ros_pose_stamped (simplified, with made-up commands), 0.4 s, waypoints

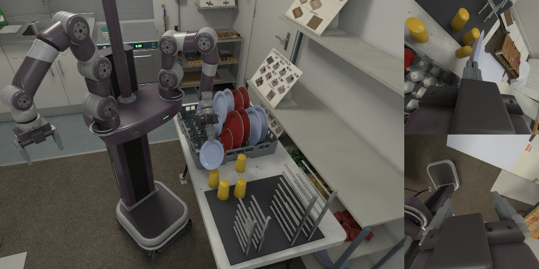R 126 -446 439, 0 0 -100, 0 -100 0, 94. L 334 203 239, 58 -35 -73, -2 -91 42, 2. Base. Camera 955 -538 1083, -52 56 -65, 72 70 3
right_pose: {position: {x: 0.1263, y: -0.4458, z: 0.4393}, orientation: {x: 1.000, y: 0.000, z: -0.001, w: 0.002}}
right_gripper: {position: 0.0940}
left_pose: {position: {x: 0.3340, y: 0.2026, z: 0.2386}, orientation: {x: 0.929, y: 0.054, z: 0.301, w: 0.208}}
left_gripper: {position: 0.0022}
base: {forward: 0.0000, left: 0.0000, turn_left: 0.000}

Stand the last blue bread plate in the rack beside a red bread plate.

right_pose: {position: {x: 0.1259, y: -0.4458, z: 0.4394}, orientation: {x: 1.000, y: 0.000, z: -0.001, w: 0.003}}
left_pose: {position: {x: 0.2580, y: 0.3177, z: 0.2647}, orientation: {x: 0.945, y: -0.111, z: 0.304, w: 0.039}}
left_gripper: {position: 0.0000}
base: {forward: 0.0000, left: -0.0001, turn_left: 0.000}
